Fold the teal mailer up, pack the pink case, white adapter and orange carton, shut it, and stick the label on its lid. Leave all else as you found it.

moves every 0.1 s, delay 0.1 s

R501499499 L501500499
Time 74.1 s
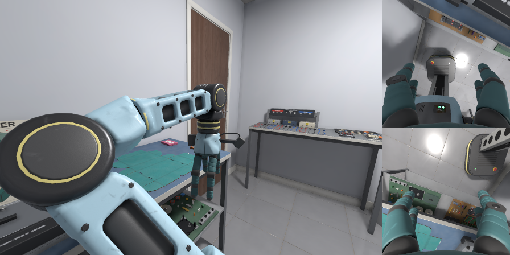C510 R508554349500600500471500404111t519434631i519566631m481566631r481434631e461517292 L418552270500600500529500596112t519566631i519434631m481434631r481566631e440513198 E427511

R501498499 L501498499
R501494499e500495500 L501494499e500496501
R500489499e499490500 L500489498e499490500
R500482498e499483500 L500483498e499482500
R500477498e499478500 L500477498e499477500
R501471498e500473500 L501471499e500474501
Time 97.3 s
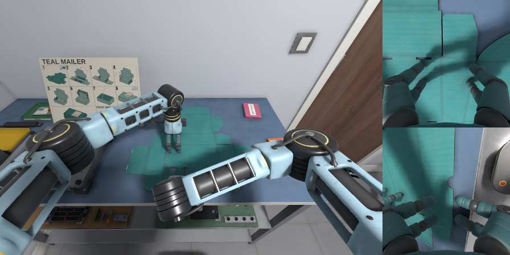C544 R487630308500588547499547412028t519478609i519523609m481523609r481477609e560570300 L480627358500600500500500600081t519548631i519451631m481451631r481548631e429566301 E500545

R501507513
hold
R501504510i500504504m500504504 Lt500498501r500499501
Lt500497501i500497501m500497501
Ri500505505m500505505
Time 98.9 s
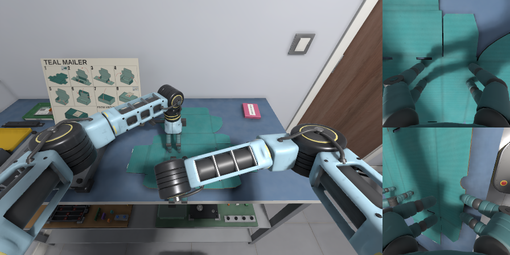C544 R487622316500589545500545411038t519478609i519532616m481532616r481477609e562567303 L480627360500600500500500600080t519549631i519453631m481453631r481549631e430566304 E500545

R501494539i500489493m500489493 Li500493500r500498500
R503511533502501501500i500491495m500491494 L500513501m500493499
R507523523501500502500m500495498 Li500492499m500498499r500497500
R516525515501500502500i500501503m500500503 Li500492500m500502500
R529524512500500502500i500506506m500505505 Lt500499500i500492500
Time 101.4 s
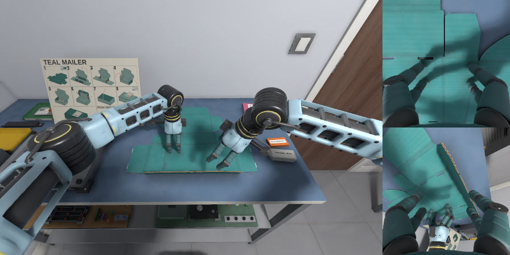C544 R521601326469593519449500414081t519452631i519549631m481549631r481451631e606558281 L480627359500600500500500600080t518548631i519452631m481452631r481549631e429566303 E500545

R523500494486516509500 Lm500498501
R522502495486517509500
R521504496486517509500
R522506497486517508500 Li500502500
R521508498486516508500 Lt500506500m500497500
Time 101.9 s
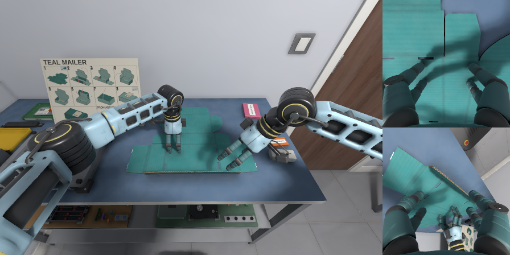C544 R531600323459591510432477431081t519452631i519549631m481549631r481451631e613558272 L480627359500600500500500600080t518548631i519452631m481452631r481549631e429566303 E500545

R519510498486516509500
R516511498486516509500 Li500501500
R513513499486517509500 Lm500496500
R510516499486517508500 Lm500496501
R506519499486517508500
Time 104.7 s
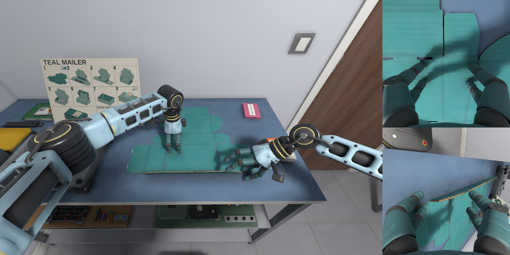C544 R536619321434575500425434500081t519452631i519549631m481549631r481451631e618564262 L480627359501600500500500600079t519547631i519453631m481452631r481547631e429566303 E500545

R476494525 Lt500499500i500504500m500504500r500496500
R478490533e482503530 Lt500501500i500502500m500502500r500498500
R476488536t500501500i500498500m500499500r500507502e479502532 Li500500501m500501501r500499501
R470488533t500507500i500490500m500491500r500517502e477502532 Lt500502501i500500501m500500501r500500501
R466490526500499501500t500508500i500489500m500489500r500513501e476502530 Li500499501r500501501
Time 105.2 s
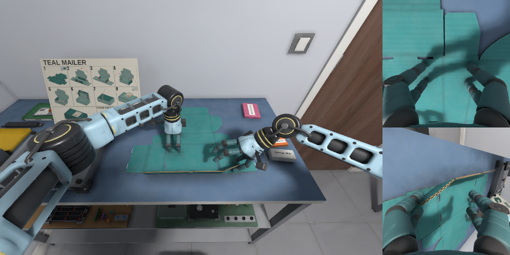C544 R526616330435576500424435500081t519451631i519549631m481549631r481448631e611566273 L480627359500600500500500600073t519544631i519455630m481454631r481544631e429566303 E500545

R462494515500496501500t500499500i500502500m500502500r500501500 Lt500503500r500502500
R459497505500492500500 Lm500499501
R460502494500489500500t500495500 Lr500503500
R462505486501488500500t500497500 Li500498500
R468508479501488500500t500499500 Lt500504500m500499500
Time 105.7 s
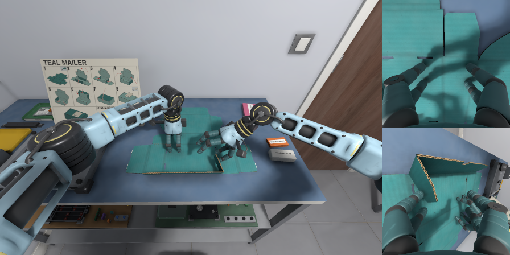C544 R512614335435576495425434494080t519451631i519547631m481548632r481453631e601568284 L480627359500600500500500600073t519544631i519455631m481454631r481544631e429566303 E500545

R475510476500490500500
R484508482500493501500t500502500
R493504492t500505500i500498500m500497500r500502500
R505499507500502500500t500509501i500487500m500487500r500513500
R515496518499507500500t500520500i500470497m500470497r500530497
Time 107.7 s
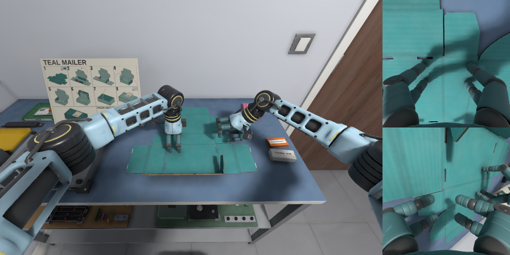C544 R529621362443582505418443496030t518475613i519522612m481521612r481479611e593568291 L480627359500600501500499600074t519544631i519454630m481454631r481544631e429566303 E500545

R515512517500501493500t500502498i500500498m500500498r500501498
R515513514500501493500i500498498m500497499
R514513512501501494500t500503498i500498499
R510510509500500496500t500503498i500495497m500494497r500506497
R505506505500500497500t500501500i500499500m500499500r500501500
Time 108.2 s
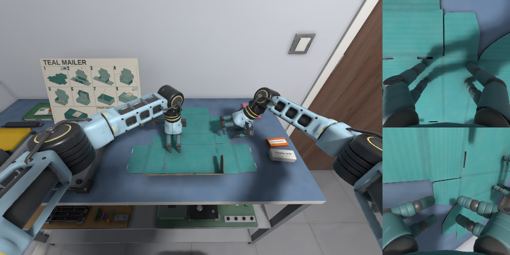C544 R536626369451587506413451497031t518476609i519524609m481523609r481477609e587568294 L480627359500600501500499600074t519545631i519454630m481454631r481544631e429566303 E500545

hold
Rm500502501r500498501
hold
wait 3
R500501502
hold
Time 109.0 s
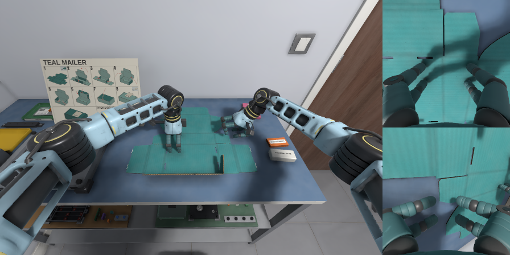C544 R537627370453588506412453497029t518477609i519522609m481522609r481478609e586568295 L480627359500600501500499600074t519545631i519454630m481454631r481544631e429566303 E500545

hold
R499501501
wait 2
R497506501
R495511501
R493512501
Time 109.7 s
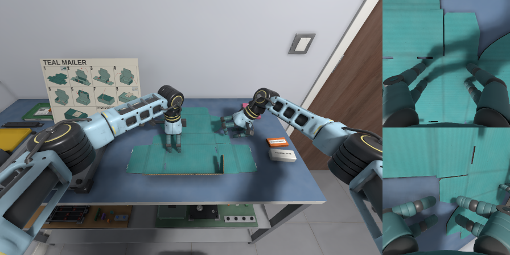C544 R537628370453588506412453497029t518477609i519522609m481522609r481478609e585568295 L480627359500600501500499600074t519545631i519454630m481454631r481544631e429566303 E500545

R491509501
R488505501
R487502501
R488494501
R490484501
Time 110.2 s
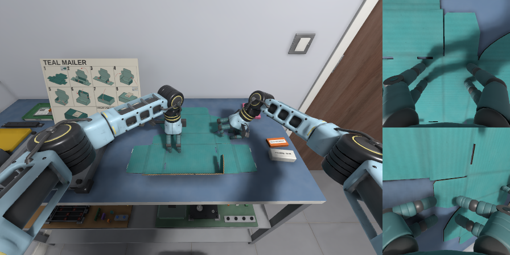C544 R534630371453588506412454497028t518478608i519522609m481522609r481478609e583569296 L480627359500600501500499600074t519545631i519455630m481454631r481544631e429566303 E500545

R485475501
R480469501
R470469501t500504498
R461474501t500505498
R455486501t500505499
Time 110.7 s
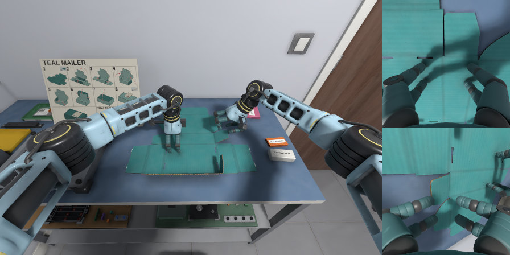C544 R528619371454588506411454496030t518476608i519522609m481522609r481478609e582565297 L479627360500600501500499600076t519546631i519454630m481454631r481544631e428567303 E500545

R454500501
R456517501500501504500
R460529501501500506500t501496503
R467539501501500510500t501493504
R472537501501500512500t500494502
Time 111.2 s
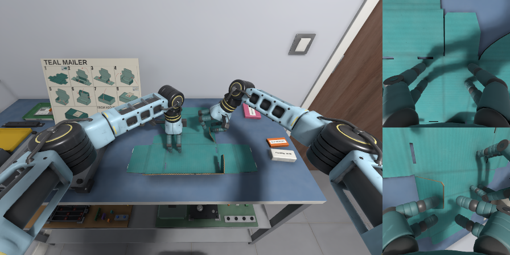C544 R510622370449586505414450496026t519480609i519522609m481522609r481478609e573567300 L480627359500600500500500600076t519546631i519454630m481454631r481544631e429566303 E500545

R482526500501500509500t500496501
R491513500t500497501
R502497501500500498500t500497501
R509488501500501492500
R516482501500501489500
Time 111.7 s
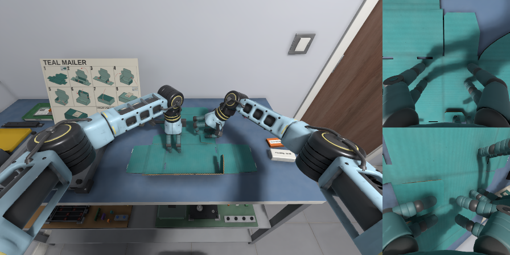C544 R507627370444583505417445496029t519477609i519522609m481522609r481478609e570571300 L480627359500600501500499600076t519546631i519454630m481454631r481544631e429566303 E500545

R520481501500501488500
R523484501500501490500
R524485501500501490500t500495503i500505503m500505503r500495503 L499510499
R521477499500501487500i500506503m500506503r500494504 L499498500
R516465495500501483500t499498502r500495503 L499484500
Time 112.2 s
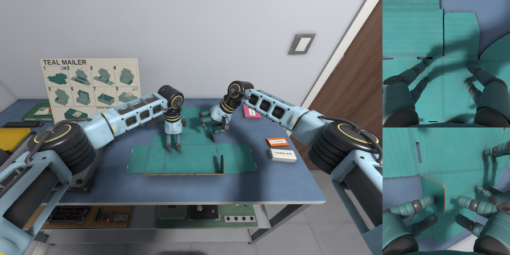C544 R516620370458590507409458497035t519473611i519524610m481524610r481476610e575564300 L480627359500600500500500600076t519546631i519454630m481454631r481544631e429566302 E500545

R512462481498501481500t499489511i500516515m500516515r500484515 L497472498499498500500
R511464464496501481500t499485518i500517519m500517519r500483519 L494463494499496499500t500501500i500498500m500498500r500504500
R511471450495501482500t500487516 L489466489497490497500t500501500
R510479443494500483500 L484474486494485494500r500502500
R507493442495500483500t500498503m500502503e515483493 L480480486493481493500
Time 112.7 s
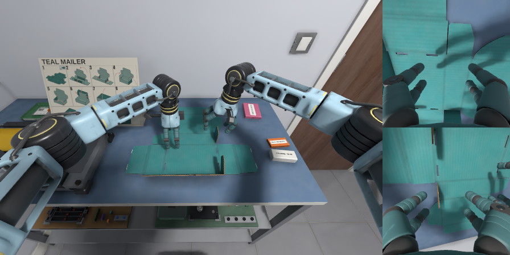C544 R522606358482598504402482500069t518457630i519543629m481543629r481457629e581553298 L478616356502600498493502600080t519548631i519452631m481452631r481548631e425562301 E500545

R504506444496500484500 L477483485492479492500
R502522456498500488500 L476484484492479492500
R501533471498500493500 L476483483491479492500
R500543484 L476484482491479492500
R500546493 L477485482491479492500
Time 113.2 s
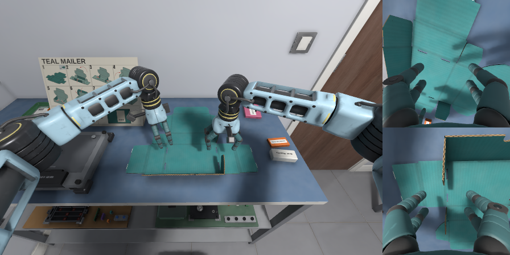C544 R524612341499600501400499500072t518456631i519544631m481544631r481456631e587549295 L469608350515598490465515593081t519548631i519452631m481452631r481549631e413562298 E500545

R500543497 L478487481492479492500
R500537498 L479488480492479492500
R500529498 L480490477492479492500
R500523498 L482492475491479492500
R501515499 L484495472491479492500
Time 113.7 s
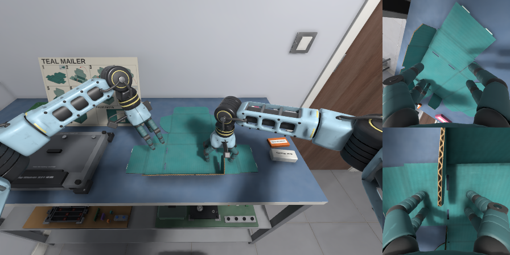C544 R524627340500600500400500500072t519455631i519544631m481544631r481456631e585557296 L461603342530594486442530576081t519548631i519452631m481452631r481549631e400563291 E500545

Rt500501500 L486499471491479492500
L488502471491479492500
Ri500500501 L489503470491479492500
Rt500502501 L490504470491479492500
Rm500501501 L491505471492479491500
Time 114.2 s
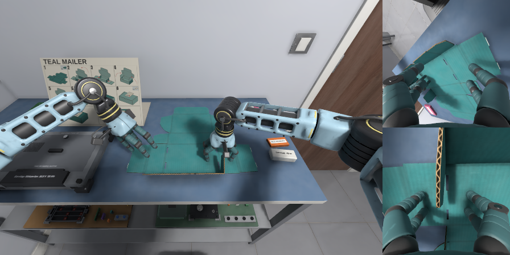C544 R524627341500600500400500500073t518455630i519544630m481544630r481455630e585557298 L455603331545588487427545551081t519548631i519452631m481452631r481549631e387565280 E500545

Rt500503501r500502501 L494510474492479491500
L498515478491479491500
L504524484491479492500
Rm500501501 L508531490491479492500
Rt500503501i500500501r500502501 L511536494492479492500
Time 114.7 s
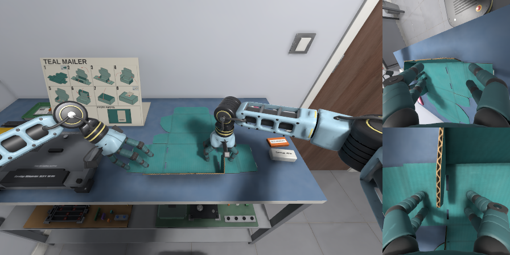C544 R524627341500600500400500500072t518455631i519544631m481544631r481455631e585557298 L454608322558581494422558522081t519548631i519452631m481452631r481549631e377565265 E500545

L512536497492480492500
Rt500504501 L509527498495486495500
Ri500500501r500502501 L506515500
L503505501499497499500
R501515499m500501501
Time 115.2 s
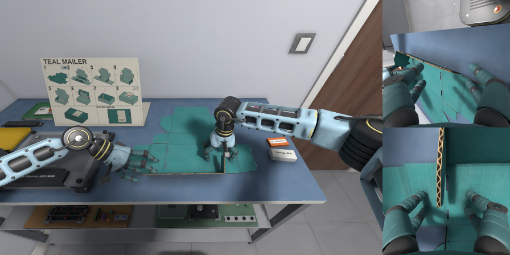C544 R524627341500600500400500500072t518455631i519544631m481544631r481456631e585557298 L457619320565576501424565500081t519548631i519452631m481452631r481548631e375567261 E500545

Rr500502501
hold
Rr500503501 L510502503r500502500
Rt501505501 L523503507
L531499515
L530491526r500503499
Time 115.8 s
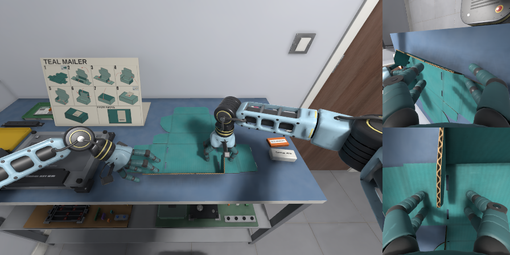C544 R524627341500600501400500500072t518455631i519544631m481544631r481455631e585557298 L460619321565576501424565500081t519548631i519452631m481452631r481547631e376568262 E500545

Rm500502500r500503500 L529485536
Rt500506500i500494500m500494500r500507500 L532481540r500491502
Rt500511499i500484499m500485499r500517499 L538482533501503498500r500485503
Rt500518499i500474497m500474497r500526497 L542486523501505499500r500494501
Rt500515499i500478498m500478498r500523498 L545493510501508500500
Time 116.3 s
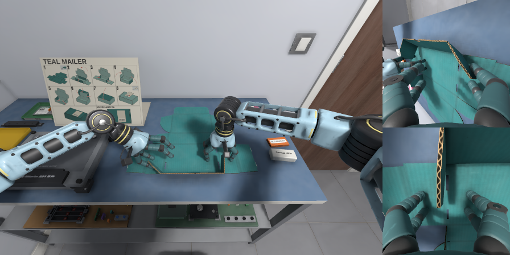C544 R524627341500600500400500500072t519456631i519544631m481543631r481456631e585557297 L472613332565576500424565499082t519550631i519452631m481452631r481551630e385572275 E500545

Rt500507500i500488499m500488499r500514499 L547501497500511500500e528504526
Rt500502501i500499501m500501501r500501501 L543508486500513500500t500498500
Rt500500501i500504501m500506501r500494501 L536513478500513500500
Rt500498500i500506501m500508501r500492501 L526513478501510500500
Rt500497500i500508501m500510501r500490501 Lt500498500
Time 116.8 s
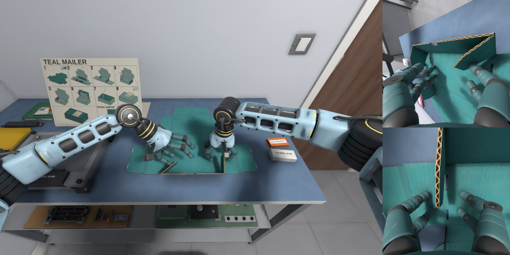C544 R524627341500600500400500500052t519463630i519531630m481529630r481471630e585557298 L489614331564576490425565511082t519549631i519452631m481452631r481549631e396575286 E500545

Ri500509501m500511501r500489501 L502502499500501499500t500496501i500506501m500505501r500494501
Rt500496501i500510501m500512501 L490496512499496499500t500489500i500516500m500516500r500483500
Rr500488501 L480493520499491500500t500480499i500530497m500530497r500470497
Rt500495501i500511501m500510501 L473492522500489500500t500469494i500544488m500545488r500455488
Rr500489501 L470495521500488500500i500535487m500536488r500465487
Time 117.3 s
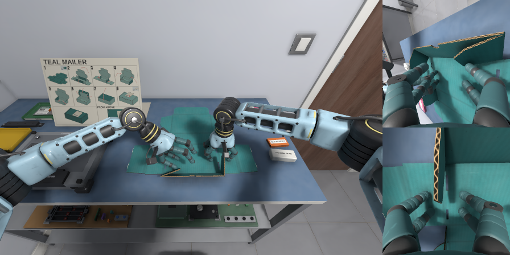C544 R524627341500600500400500500052t519462630i519531630m481532630r481469630e585557298 L489615330565575490425566512057t518538631i519465631m481465631r481535631e397575286 E500545

Rm500510501 L470499520501489500500t500483494i500524487m500524488r500477487
L473504524502492501500t500497497i500504495m500504496r500497495
Ri500509501 L477508530503494503500t500521495i500465500m500470498r500530499
L481511536504496504500t500518491i500471496m500475492r500525493
L483512539505497504500t500516493i500473497m500475495r500524496
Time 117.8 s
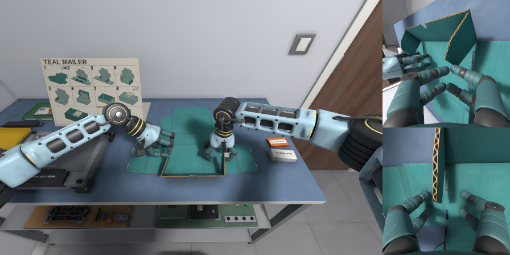C544 R524627341500600500400500500055t519462630i519533630m481534630r481465630e585557298 L477614340565576500424565503010t518519624i519492620m481490622r481511621e392574282 E500545

L483512539504498505500t500501492i500494493m500494492r500506492
Rr500492501 L483510537503499505500t500499497i500498497m500498497r500501497
L483509536502499506500t500498499i500501499m500501499r500498499
L483508535501499506500t500491497i500513495m500513495r500487495
L482508533501499507500t500496496i500503496m500504496r500497496
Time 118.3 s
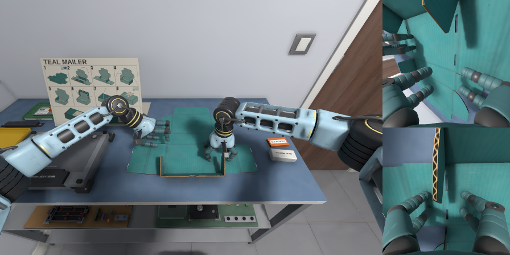C544 R524627341500600500400500500055t519462630i519534630m481534630r481465630e585557298 L470619355560580505420560504044t519530615i519470615m481470615r481530615e398574287 E500545

L482509529500499507500r500499496
L483510524501499507500t500500497i500498497m500498497r500502497
L485512519500499507500t500499499i500501499m500501499r500499499
L486512515500499507500t500493497i500510495m500510495r500490495
L485513513500499507500t500498499i500503499m500502499r500497499
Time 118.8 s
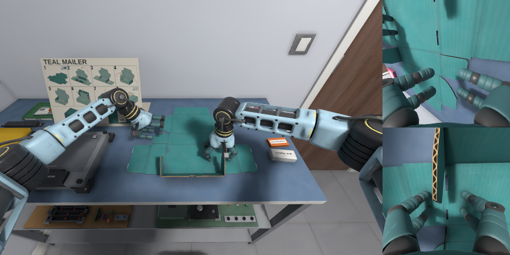C544 R524627341500600500400500500055t519462630i519534630m481534630r481465630e585557297 L461623367552585506415552503034t519525610i519475610m481475610r481525610e406572293 E500545

L488512510500500506500t500490494i500513492m500513492r500487492
L493508507t500501501i500498501m500498501r500502501
Lt500502501
hold
hold
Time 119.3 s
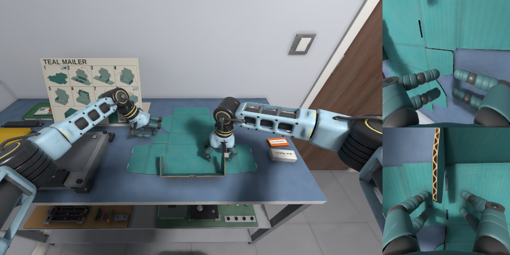C544 R524627341500600500400500500055t519462630i519534630m481534630r481465630e585557297 L457627370547588506412547503024t519521608i519481607m481481608r481519607e408572295 E500545

hold
Lm500499500
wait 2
L502501503
L503502503
hold
L502501501
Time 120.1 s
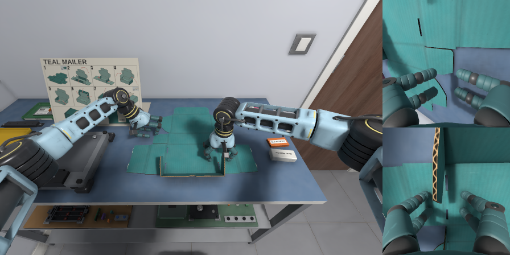C544 R524627341500600500400500500056t519462630i519534630m481534630r481465630e585557297 L457627371547588506412547503028t519522609i519478609m481478609r481522609e409571295 E500545

hold
hold
L500492482
L499485462
L498479446
L499479439500500500500
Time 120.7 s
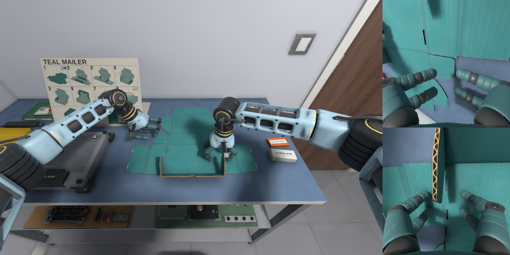C544 R523627341500600500400500500056t519462630i519534630m481534630r481465630e585557297 L457624364547588507412547503028t519522609i519478609m481478609r481522609e403571292 E500545

L501482437
L503486436
L505491435
L507495434
L508498434
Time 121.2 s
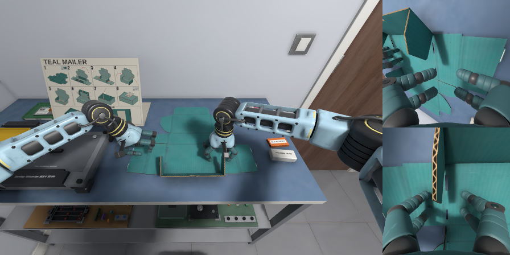C544 R524627341500600500400500500056t519462630i519534630m481535630r481464630e585557298 L457617338546588508411546503028t519522609i519478609m481478609r481522609e385568277 E500545

L509498434
L511500436
L516501441
L528506452
L540510464e507509511
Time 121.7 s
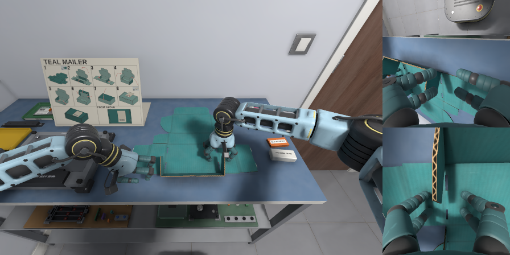C544 R524627341500600500400500500056t519462630i519534630m481535630r481464630e585557298 L461617312547588508411546503028t519522609i519478609m481478609r481522609e376565263 E500545

L552514475e517518528
L557516483
L554514496
L546511509
L531507520
